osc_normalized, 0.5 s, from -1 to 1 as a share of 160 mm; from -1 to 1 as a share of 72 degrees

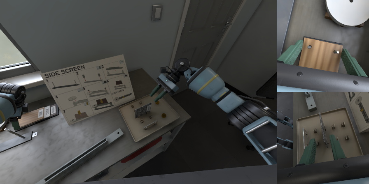R 538 -119 133, -31 67 -68, 91 41 -1, 32. L 512 641 31, -20 42 -89, 90 43 0, 89. Base. Head -4 47. Camera 182 -6 558, 68 -5 -73, -7 -100 0

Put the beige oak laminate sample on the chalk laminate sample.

[0.000, 0.000, 0.000, 0.000, 0.000, 0.000, 0.41, 0.015, 0.004, -0.011, -0.003, 0.000, 0.034, -0.37, 0.000, 0.000, 0.000, 0.000, 0.000]
